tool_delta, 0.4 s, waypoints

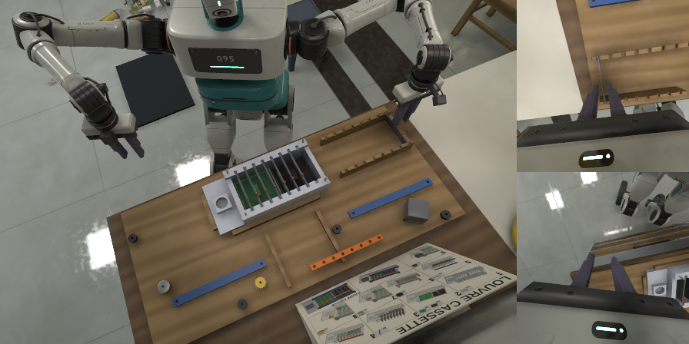R -437 855 499, 0 100 0, 100 0 3, 40. L 382 909 620, -1 100 0, -92 -1 -40, 21. Base. Camera 1006, -6 89 44, 100 7 0

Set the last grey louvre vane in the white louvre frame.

R499500500 L504498542501500500500 B500500500
